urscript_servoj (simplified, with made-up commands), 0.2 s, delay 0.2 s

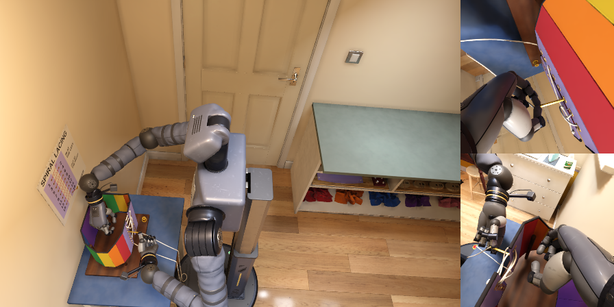R joints 58 15 -71 75 92 -75 -32, 456 37 264, -36 -8 -93, 0 100 -9, 6, tips 18 32 107, 18 62 108, 7 43 74, -10 40 66, -21 39 59. L joints -16 29 -25 109 84 -42 109, 355 30 215, 37 -90 25, 1 27 96, 0, tips 17 -35 106, 20 -50 107, 7 -44 65, -10 -42 58, -22 -41 53. Torso joints 923. Base. Camera 46 649 1600, -4 -61 -79, -100 -3 7
right: servoj([1.0077, 0.2691, -1.2339, 1.3171, 1.6083, -1.3116, -0.5557])
right: rq_move(240)
right: set_thumb([0.018, 0.032, 0.107])
right: set_index([0.018, 0.062, 0.108])
right: set_middle([0.007, 0.043, 0.074])
right: set_ring([-0.010, 0.040, 0.066])
right: set_little([-0.021, 0.039, 0.059])
left: servoj([-0.2786, 0.5044, -0.4348, 1.8946, 1.4662, -0.7316, 1.9025])
left: rq_move(255)
left: set_thumb([0.017, -0.035, 0.106])
left: set_index([0.020, -0.050, 0.107])
left: set_middle([0.007, -0.044, 0.065])
left: set_ring([-0.010, -0.042, 0.058])
left: set_little([-0.022, -0.041, 0.053])
set_torso([0.923])
set_base([0.000, 0.000, 0.0000])

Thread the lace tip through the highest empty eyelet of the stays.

right: servoj([0.9560, 0.2504, -1.2620, 1.2818, 1.5940, -1.2807, -0.5676])
right: set_middle([0.006, 0.043, 0.074])
left: servoj([-0.2190, 0.4921, -0.4363, 1.8574, 1.4715, -0.7554, 1.9198])
left: set_thumb([0.018, -0.039, 0.104])
left: set_index([0.020, -0.046, 0.105])
left: set_middle([0.006, -0.044, 0.065])
left: set_little([-0.021, -0.041, 0.053])
